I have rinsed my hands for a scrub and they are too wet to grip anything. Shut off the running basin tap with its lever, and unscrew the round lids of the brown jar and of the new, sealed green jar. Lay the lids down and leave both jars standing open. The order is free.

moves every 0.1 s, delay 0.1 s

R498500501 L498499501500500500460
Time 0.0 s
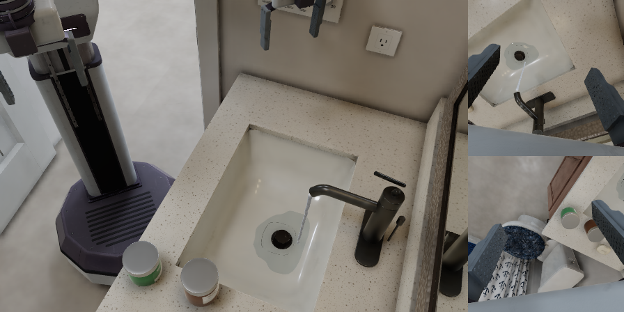C552 R422619377500600500592500538104e362549391 L528637434500600500592500538104e465540449

R499503499500495498500e498500499 L501500497499504498460
R500507497500488496500 L505502490497511496460
R501515493499477493500 L512505478495522491460
R504523489498465490500 L518507466494533486460
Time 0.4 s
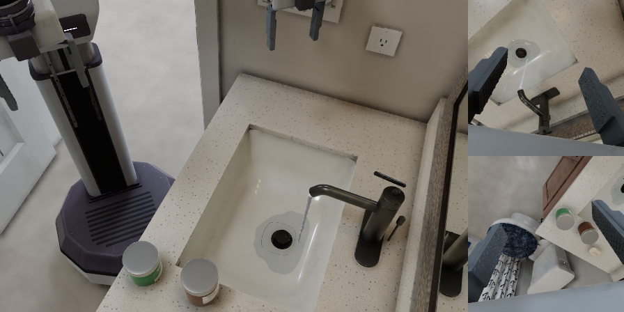C552 R423623376505600500584496554104e358551388 L530638429506600496597496523077e465541447

R505529485495456487500 L523509458494541481460
R506530484493453485500e470521473 L526509454496544478460
R507530486490452485500e471522475 L527508454498545475460
R507529487488452485500e474523477 L527507455500544473460
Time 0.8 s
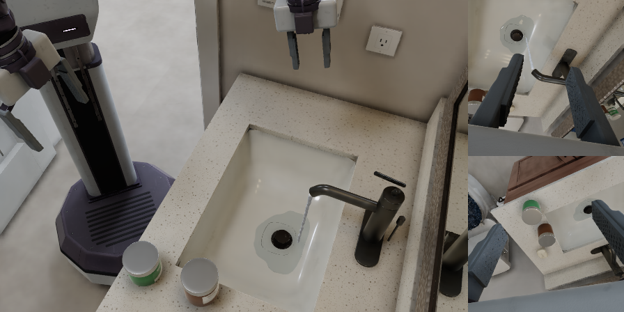C552 R426635369524597500533492594104e346559377 L541642411527594480588468466041e464548436

R507530487485453485500e475526478 L528507456502542471460
R506530486483453484500e475528479 L528508454505541469500
R506530485481455484500e477529481 L526507454508539467500
R506529484478456484500 L525506454510537465500
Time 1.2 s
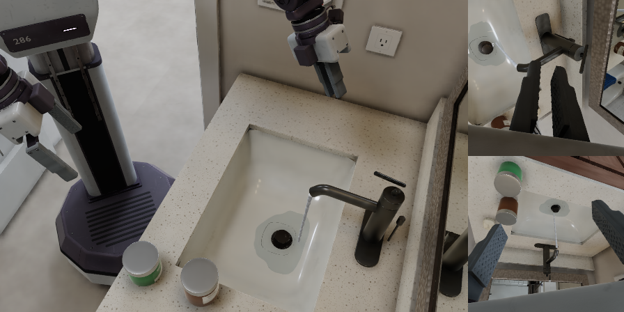C552 R429648363544590501468515593104e336569369 L552646392548580464536445424005e463558423

R506530484475457484500 L526506454512535463500
R506529485473459484500 L526505455514532462500
R506529485472461485500 L526505457516529461500e497550468
R506528486470462485500 L525505457517527461500
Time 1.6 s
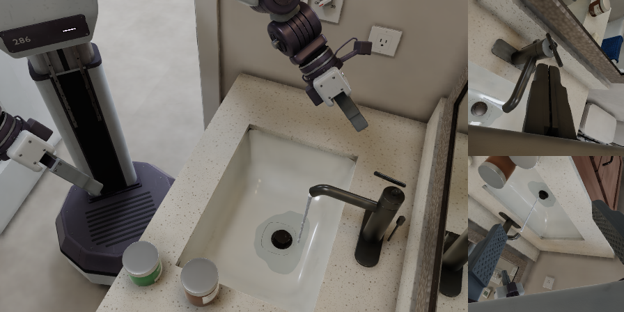C552 R432660357562579501431554548104e328583362 L563648373565559451470461413000e461576410

R506528485467464484500e487537489 L522507462516522464500
R506528485465466484500e489537491 L517510470513516470500
R505528485463467484500e492539492 L511514480509510479500
R505528485462469484500e492542493 L505517491504504489500
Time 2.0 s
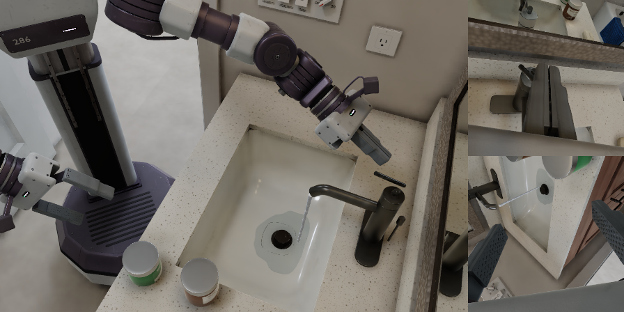C552 R435672350577564502438575480104e323598359 L571653359572540444440497420000e461595402

R505528485460471484500e494547494 L501518498501501495500
R505528485459473484500e495551496 L498517501
R504527485459477484500 L496515502
R505527485459479484500 L496519502
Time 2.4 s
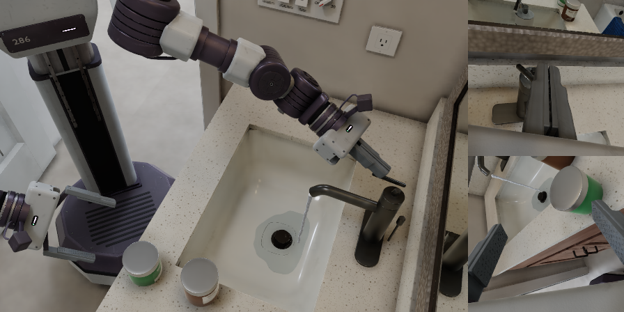C552 R436684344588547502472555421104e321617357 L570659359574537443439500421000e461601400

R505522488465484487500e503541502 L498518502
R504516492474489491500 L499513501
R502508496486495495500 L499510502
hold
